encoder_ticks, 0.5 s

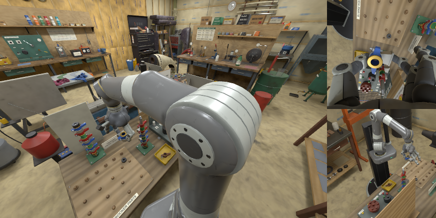R joints 33 0 54 107 -24 85 -38, 463 160 307, 2 2 -100, 83 56 3, 56, tips 0 -42 176, 30 95 176, 0 38 178, -30 101 175. Torso joints 696. Camera 19 122 770, 73 -33 -60, -41 -91 0
2423,2045,2661,3263,1779,3017,1613,56,0,-42,176,30,95,176,0,38,178,-30,101,175,696

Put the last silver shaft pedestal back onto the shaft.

2468,2172,2647,3090,1627,3142,1519,42,0,-27,173,30,95,176,0,17,172,-30,107,170,695
